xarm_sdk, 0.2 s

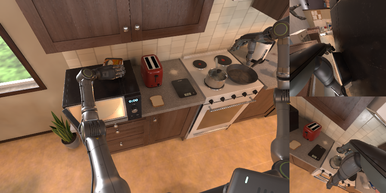R 687 -497 1436, 0 0 -100, 100 0 0, 114, tips 18 -13 147, 25 124 148, 5 125 149, -15 125 145, -33 123 122. L 971 229 1231, 84 -15 -51, 20 98 4, 114, tips 15 37 133, 25 -144 135, 5 -145 136, -15 -145 132, -34 -141 108. Camera 118 207 1952, 62 -16 -77, -25 -97 0
right.set_servo_cartesian([687.5, -496.8, 1436.1, -179.9, 0.0, 90.0])
right.set_gripper_position(850)
right.move_thumb(17.7, -12.6, 147.0)
right.move_index(25.1, 124.1, 148.4)
right.move_middle(4.7, 124.6, 149.1)
right.move_ring(-14.9, 125.1, 144.7)
right.move_little(-33.4, 122.9, 122.4)
left.set_servo_cartesian([970.6, 229.1, 1231.1, 175.2, 59.0, 164.3])
left.set_gripper_position(850)
left.move_thumb(14.7, 37.1, 132.9)
left.move_index(24.6, -143.9, 135.0)
left.move_middle(4.7, -145.3, 135.6)
left.move_ring(-15.0, -145.4, 131.5)
left.move_little(-34.0, -140.9, 108.2)

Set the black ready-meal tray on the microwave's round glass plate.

right.set_servo_cartesian([688.4, -496.6, 1435.8, -179.9, 0.0, 90.0])
left.set_servo_cartesian([971.0, 229.0, 1228.0, 176.5, 59.0, 165.2])
left.move_thumb(17.8, 32.0, 135.7)
left.move_index(24.6, -138.8, 139.0)
left.move_middle(4.7, -139.1, 139.6)
left.move_ring(-15.0, -139.2, 135.5)
left.move_little(-33.6, -137.0, 112.2)
